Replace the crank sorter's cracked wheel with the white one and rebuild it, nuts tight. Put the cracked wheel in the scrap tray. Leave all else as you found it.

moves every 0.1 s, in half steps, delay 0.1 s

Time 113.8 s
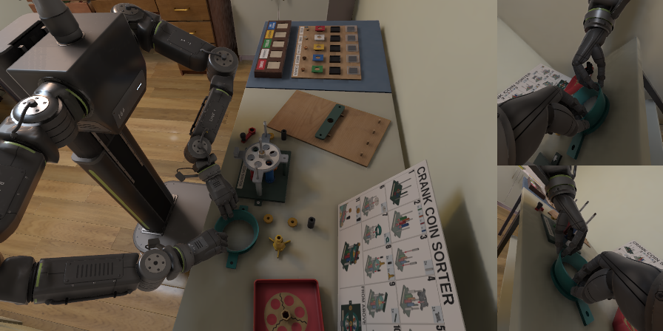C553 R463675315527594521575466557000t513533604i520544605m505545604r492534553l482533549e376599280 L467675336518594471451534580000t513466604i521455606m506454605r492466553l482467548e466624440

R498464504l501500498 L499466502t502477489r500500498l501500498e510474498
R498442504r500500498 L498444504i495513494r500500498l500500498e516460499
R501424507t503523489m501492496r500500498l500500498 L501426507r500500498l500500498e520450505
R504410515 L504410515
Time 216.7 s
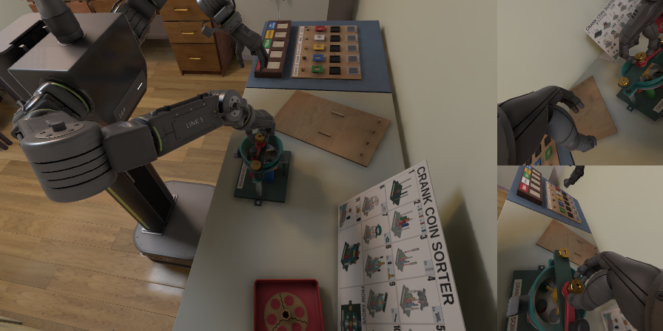C553 R494638376499600499573501569024t513521604i520558605m505558605r491534555l482533550e432571306 L491619431500600500406500535049t513492604i520430605m506430605r492466555l482468550e446562511

R499498497501376498500t502526490i498487496m500487495l501500498
R498498499503368499500t502527490i498487496r500500498
R497498501504378500500t501526490i498486496m500487495r500500498l501500498
R497498501504394500500i498485496r500500498e548546549
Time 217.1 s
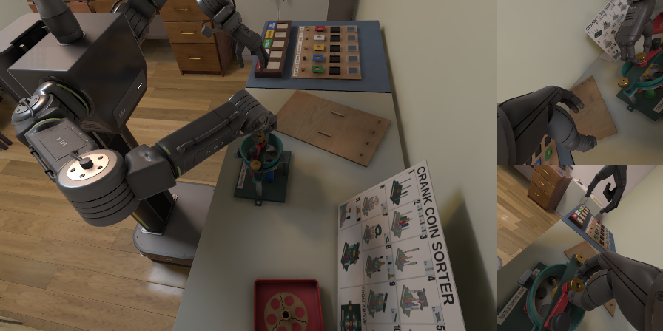C553 R494638376500600498516502599020t515524604i520556605m505556604r492534553l483533548e436586306 L491619431500600500406500535049t513492604i520430605m506430605r492466555l482468550e446561511

R497498501504430500500t500526489r500500498l500500498
R497498501503464499500r500500498l500500498
R497498501500490500500
R497498501500506500500r500500498l500501498
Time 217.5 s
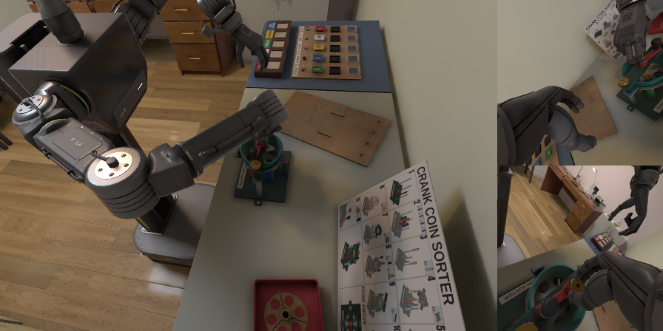C553 R494638376500600501486499599019t515524604i520555605m505556604r492534550l482533545e440589310 L491619431500600500406500535049t513492604i520430605m506430605r492466555l482468550e446561511

R497498501500528500500t500525490i498487495m499488495r500501498
R497498501500552500500t500524491i498488496m499488496
R497498501500580500500t500523491m500489496r500501498l500501499
R499498502500604500500t500522491i498489496e462446467
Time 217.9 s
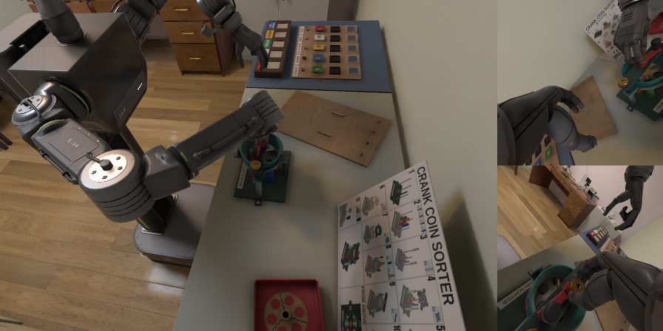C553 R494638376500600500508500600019t514523604i520555605m504555605r492535548l482534544e437587307 L491619431500600500406500535049t513492604i520430605m506430605r492466555l482468550e446561511

R499498502500620500500t500521492m500490496r500501499l500501499
R497498501501626498500i498490497
R497498501503626499500t500523492i498488497e482416509
R497498501503624499500t501525490i498488496m500489495
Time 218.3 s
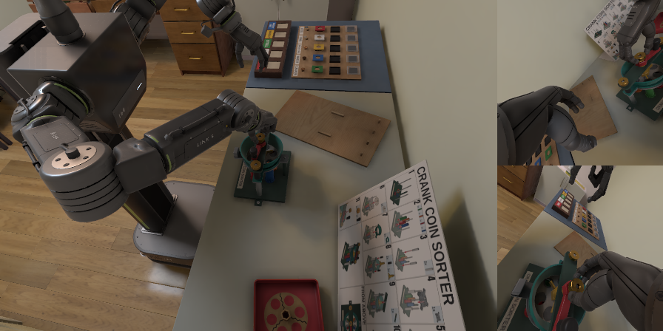C553 R494638376500600498567502574020t514523604i520555605m504555605r492536547l482535543e432574305 L490619431500600500406500535049t513492604i520430605m506430605r492466555l482468550e446561511

R498498499503626499500t501524491
R500498500504630497500t502523491
R500498500502634496500t502524491i498487496m500488495
R500498500500636496500t502525490m500487495e550478581
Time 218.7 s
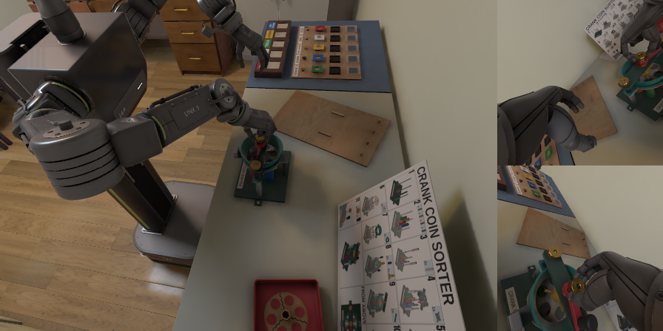C553 R494638376498600500599502515019t513524604i521555605m504556604r492536547l482535543e435569310 L491619431500600500406500535049t513492604i520430605m506430605r492466555l482468550e446561511

R498498499499636497500e549448611
R498498499499634497500e541420643
R498498499499622497500e528418648
R499496497499606497500
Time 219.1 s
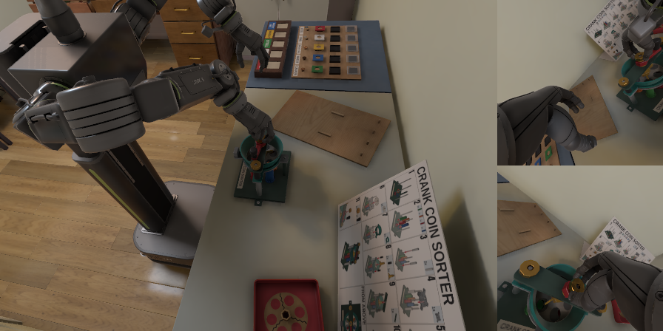C553 R494638376499600501585501447019t513524604i521555605m504556604r492536547l482535543e442559329 L491619431500600500406500535049t513492604i520430605m506430605r492466555l482468550e446561511

R497496496498576499500t502524491
R497498496498544499500
Rt502523492i497488496m501488496
hold
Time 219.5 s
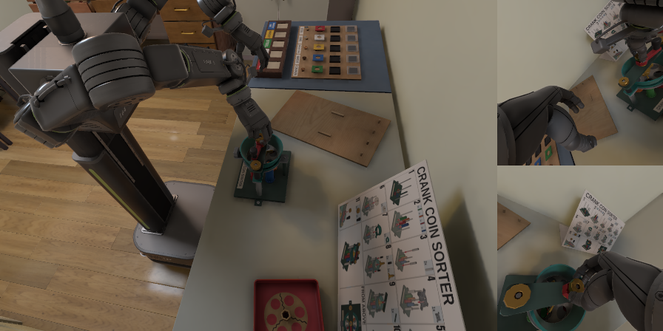C553 R494638376500600500563500422019t513523604i520555605m504555605r492536547l482535543e444557338 L491619431500600500406500535049t513492604i520430605m506430605r492466555l482468550e446561511

R496498498500502500500t502522492i498489496m500490496
Rt502521493i498490497m500491496
Rt501520493
hold
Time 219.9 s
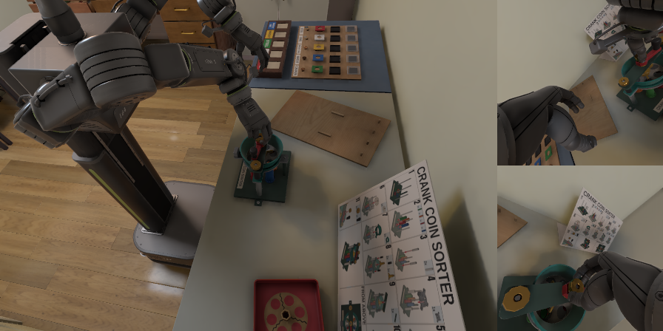C553 R494638376500600500562500422020t513523604i520555605m505556605r492536547l482535543e444557339 L491619431500600500406500535049t513492604i520430605m506430605r492466555l482468550e446561511

Re500496504
R496498498500528500500t501521492i498488496m500490496e502486538
R496498498500568500500t502522492m500489496e503478583
R496498498500576500500e504480590
R496498498500558500500
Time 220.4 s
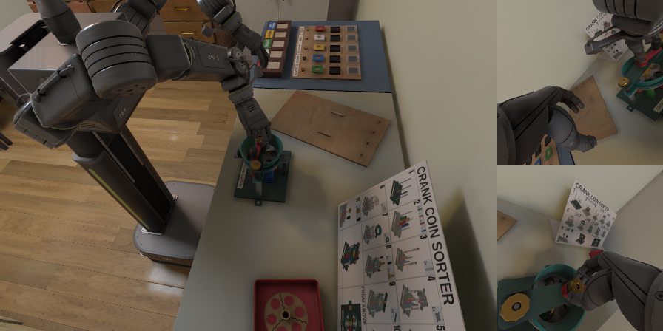C553 R494638376499600500542500409020t514523604i520555605m505555605r492536547l482535543e444554348 L491619431500600500406500535049t513492604i520430605m506430605r492466555l482468550e446561511

hold
R496498498
hold
hold
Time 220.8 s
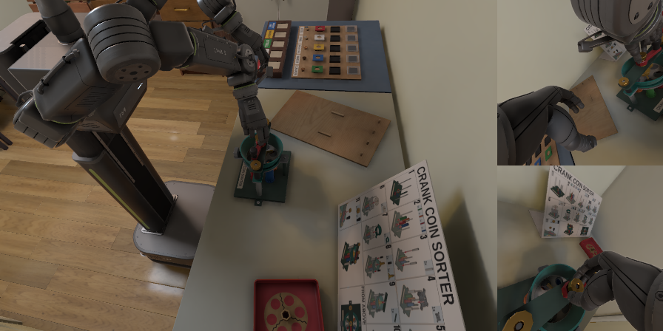C553 R494638376499600500530500405020t514523604i520556605m505556605r492536547l482535543e444553351 L491619431500600500406500535049t513492604i520430605m506430605r492466555l482468550e446561511

R496498498501496498500t500520493i499489496m499491496
R496498498501494498500t500509498i499495499m500496499
R496498498501492498500t500499500i499500500m501500500
R496498498500486500500t500499500i499501500m501501500
R498498499500468500500t500499500i500502500m500502500
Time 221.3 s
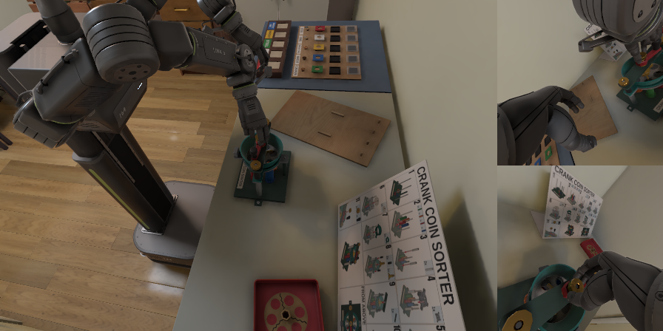C553 R494638376500600500533500405023t515522604i520557605m505557605r492536547l482535543e444553351 L491619431500600500406500535049t513492604i520430605m506430605r492466555l482468550e446561511

R498498499500444500500t499498500i500502500m500502500
R498500499500414500500t499497500i500503500m500503500e483492437
R496500498500390500500t500497500i500502500e482510397
R496498498500374500500t499498500r500499502l500499501e478524373
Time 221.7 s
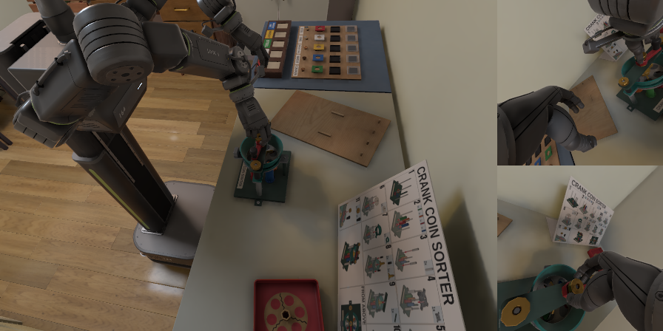C553 R495638376500600500560500420028t514519604i520560605m505560605r492536547l482535543e442552343 L491619431500600499406500535049t513492604i520430605m506430605r492466555l482468550e446561511

R496498498501366498500m500501500r500499505l500498504e472540357
R496498498501364498500r500499505l500499503e466554356
R496498498501364498500t499500500r500500503l501499504
R496498498501364498500r500500502l501499503e460564382
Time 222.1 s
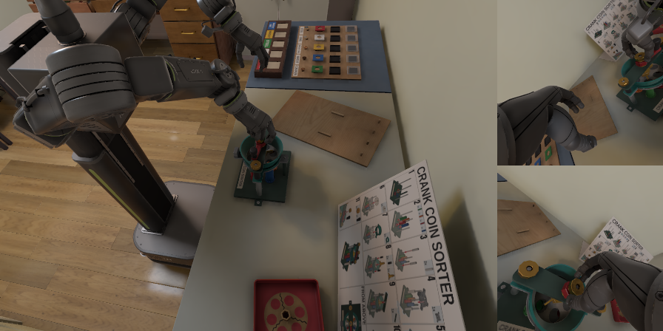C553 R494638376499600500598501479030t513518604i520560605m506561605r492534552l482534546e437558321 L491619431500600500406500535049t513492604i520430605m506430605r492466555l482468550e446562511

R496498498501366498500r500500502l501499503e463560403
R499498497504380497500
R502496496504400497500r500500502
R503496499504434495500l500500501
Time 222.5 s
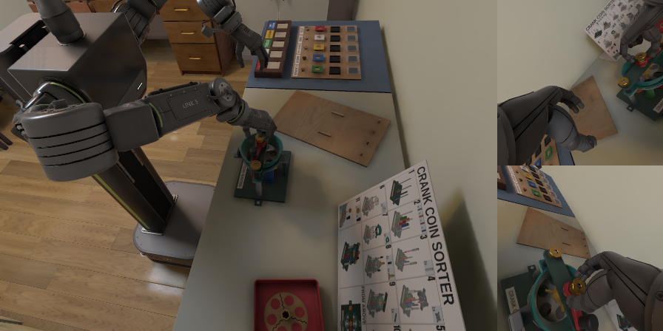C553 R494638376499600499589502546030t513518604i520560605m506561605r492534554l482533549e432566309 L491619431500600500406500535049t513492604i520430605m506430605r492466555l482468550e446561511

R502496501504464497500
R500498500
hold
hold
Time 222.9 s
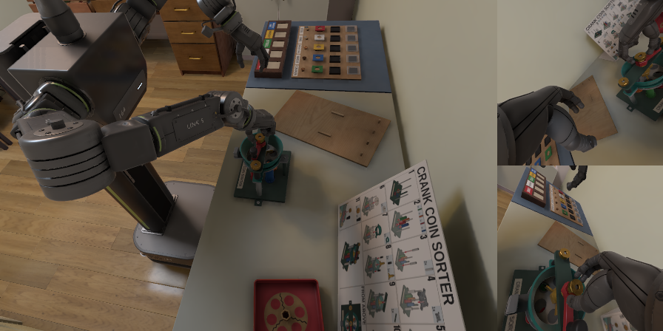C553 R494638376500600500576500565030t513518604i520560605m506561605r492534555l482533550e431568307 L491619431500600500406500535049t513492604i520430605m506430605r492466555l482468550e446561511

hold
R498498499500502500500t500502500i500497500m500497500
R497498501500506500500t500504500i500495500m500495500
R496498500500508500500t500504500i500495500m500495500
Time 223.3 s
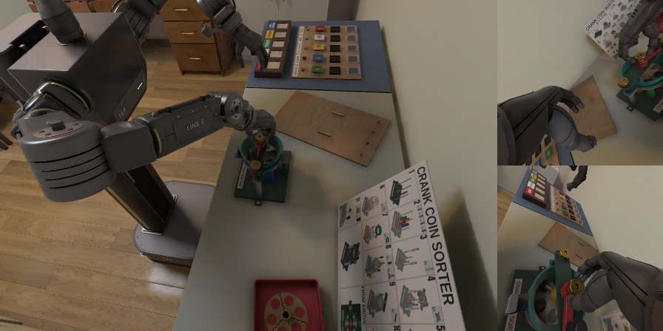C553 R495638376500600500577500564026t513520604i520558605m506558605r492534555l482533550e431568307 L491619431500600500406500535049t513492604i520430605m506430605r492466555l482468550e446561511

R496500500500510500500t500504500i500496500m500496500
R496500500500510500500t500505499i500497499m500497499
R496500500500512500500t502516495i499492497m499492496r500500498l500500498
R498500499500526500500t503527490i498487495m499487494e505502504
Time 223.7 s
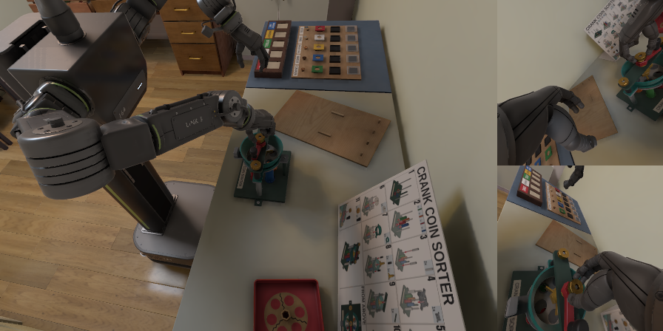C553 R494638376500600501580500560021t512522604i520555605m505556605r492534555l482533550e431567307 L491619431500600500406500535049t513492604i520430605m506430605r492466555l482468550e446561511

R498498499500544500500t504528489i498486495m499486494r500500498l501500498
R498498499500570500500t504528489i498485495m500486494r500500498l501500498
R497498501500588500500m500486494r500500498
R498498499500590500500r500500498l500500498
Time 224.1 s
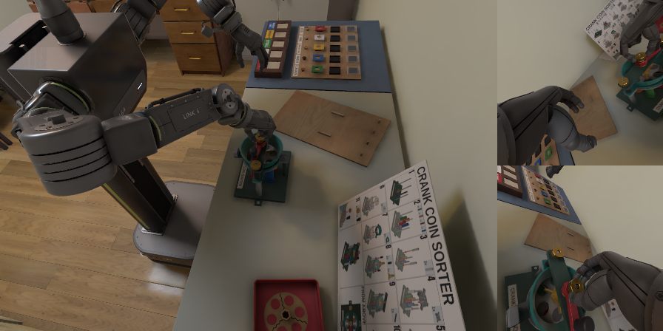C553 R494638376499600500594501533019t512523604i521555605m505555605r492534552l483533547e433566309 L491619431500600500406500535049t513492604i520430605m506430605r492466555l482468550e446561511

R498498499499578497500t504526490r500500498l500500498
R498498499499554497500t505524491i497487496m500488495r500500498
Rt505522492i497489497m500489496r500500498l500501498
Rt506520493i498490497m500490496r500500498
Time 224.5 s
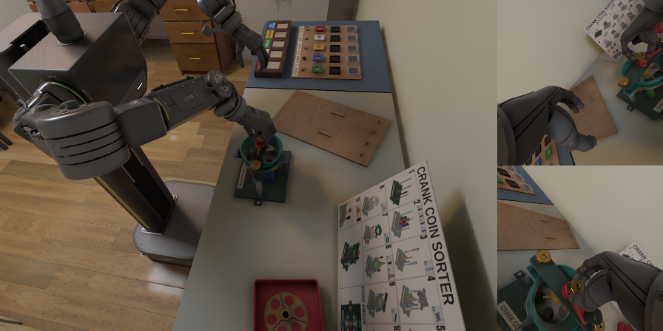C553 R494638376500600500600500499019t510523604i520554605m506556605r492534550l482533545e436566314 L491619431500600500406500535049t513492604i520430605m506430605r492466555l482468550e446561511

Rt507518494i498491497m499490496
Rt507516496i498492498m499491497r499501498l500501499
Rt507515496m499492497
Rt506515496
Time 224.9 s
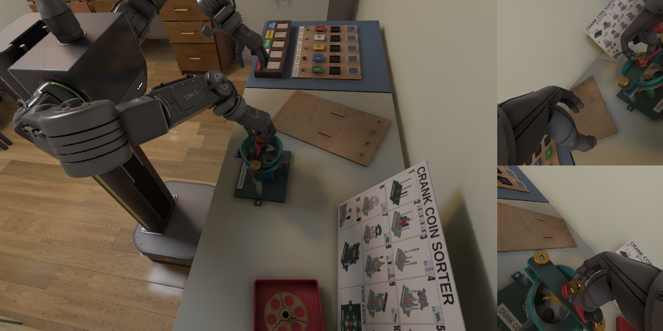C553 R494638376500600500600500498020t511522604i520555605m505556605r491535547l482534543e436565314 L491619431500600500406500535049t513492604i520430605m506430605r492466555l482468550e446561511

Rt506514496i498493498r500501499l500501499
R496500498500508500500t507516495i498492497
R496500498500546500500t507517495i498491497m500491497
R498500499502584501500t507518495i498490497e534484564
R498498499500582500500t507521493i498488496m500490496
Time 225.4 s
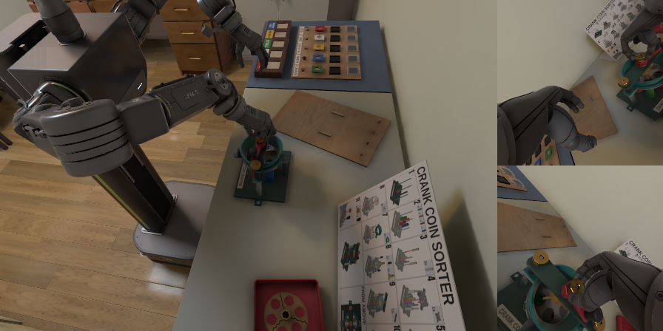C553 R494638376500600500599500487020t512523604i520555605m505555605r492536547l482535542e439565318 L491619431500600500406500535049t513492604i520430605m506430605r492466555l482468550e446561511

hold
Rt509521493
Rt511520493i497490497
R496498498500504500500
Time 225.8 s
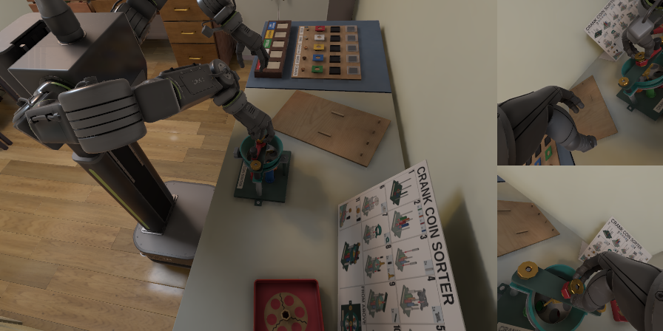C553 R494638376500600500591500459019t508523604i521554605m506556605r492536547l482535542e441563323 L491619431500600500406500535049t513492604i520430605m506430605r492466555l482468550e446561511

Rt513520493
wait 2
Rt507510498i499495499m499495499
R498496499t499500500i500499500m500499500
Rt500499500i500501500m500501500
R498494499t501499500i500501500m500501500
R495480497t501498500i500502500m500502500e493486501
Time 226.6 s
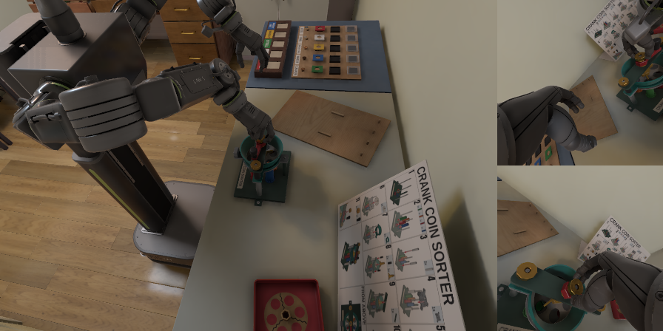C553 R494638376500600500591500458023t507521604i520556606m506557606r492536547l482535542e441563323 L491619431500600500406500535049t513492604i520430605m506430605r492466555l482468550e446561511

R494464493t501498500i500503500m500503500e484470501
R490456484500498500500t502492500i500508500m500508500r500500502l500499503e476464491
R486458474500496500500t503488501i500513500m500512500r500499503
R476466456500490500500t503490501r500498506l501498505
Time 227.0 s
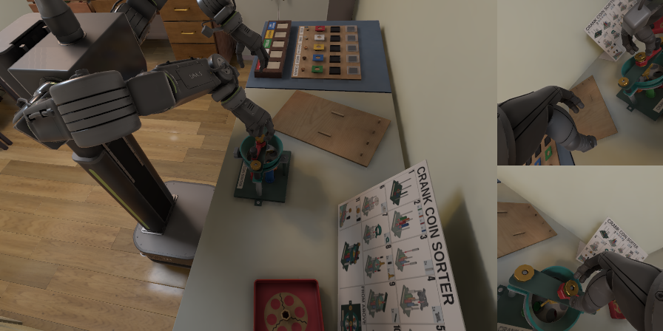C553 R494633375500600500591500458035t509516604i520562606m506563606r492536548l482535544e438558322 L491619431500600500406500535049t513492604i520430605m506430605r492466555l482468550e446561511

R469472435500484500500m499505499r500500504l500500503
R457472407500476500500t502498500r500500502l500500503
R447470382500472500500r500500502e390508380
R438468369500468500500
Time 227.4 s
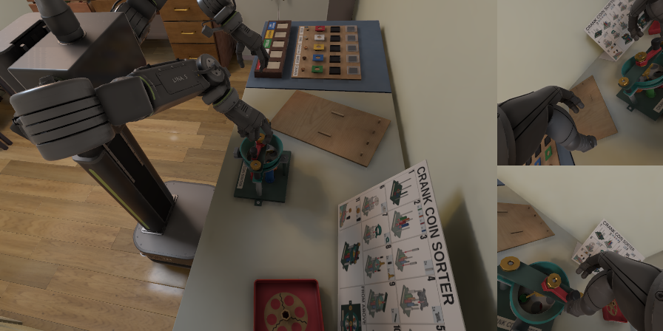C553 R489629364500600500594500467050t512508605i520571606m505571605r492535552l482534548e427558308 L491619431500600499406500535049t513492604i520430605m506430605r492466555l482468550e446561511

R434468363500466500500r500500502e353550371
R433468365500466500500l500500501e346582377
R435470366500466500500r500500501
R440474377500470500500
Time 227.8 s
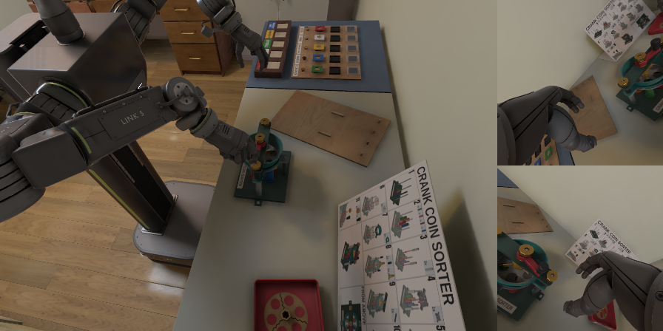C553 R479623343500600500599500484050t513508605i520571606m505571605r492534555l482534549e403568289 L491619431500600500406500535049t513492604i520430605m506430605r492466555l482468550e446562511

R450478395499476502500l501499500
R464482426499482502500l501499501
R477488454
R489492477
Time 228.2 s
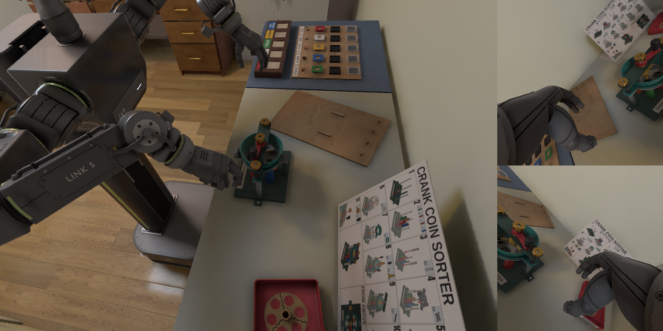C553 R472620327500600501600500497050t513508605i520571606m505571605r492534555l482533550e387578282 L490619431500600500406500535049t513492604i520430605m506430605r492466555l482468550e446561511

R493496490498498499500
hold
hold
hold
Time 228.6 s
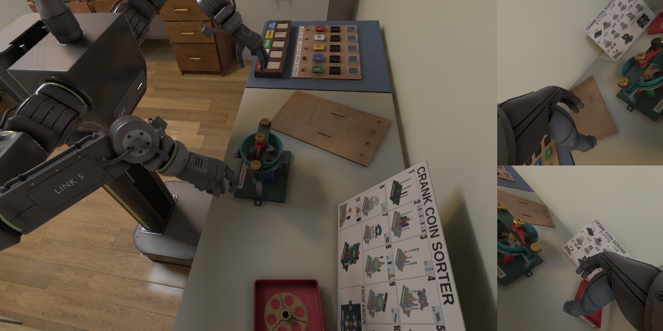C553 R471620325500600500600500499050t513508605i520571606m505571605r492534555l482533550e386579282 L491619431500600500406500535049t513492604i520430605m506430605r492466555l482468550e446561511

hold
hold
hold
hold
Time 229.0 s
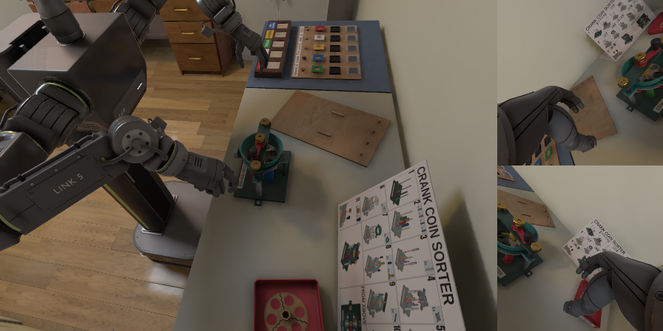C553 R471620325500600500600500499050t513508605i520571606m505571605r492534555l482533550e386579282 L491619431500600500406500535049t513492604i520430605m506430605r492466555l482468550e446561511

hold
hold
hold
hold
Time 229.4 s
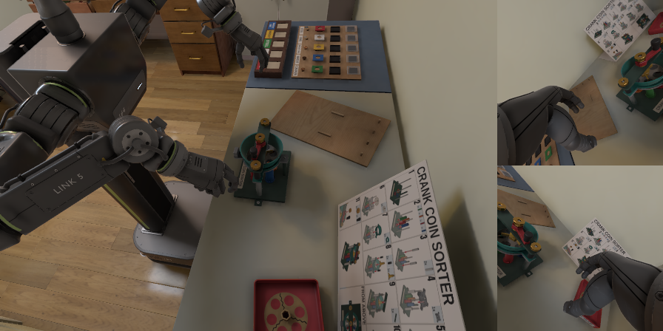C553 R471620325500600500600500499050t513508605i520571606m505571605r492534555l482533550e386579282 L491619431500600500406500535049t513492604i520430605m506430605r492466555l482468550e446561511

done
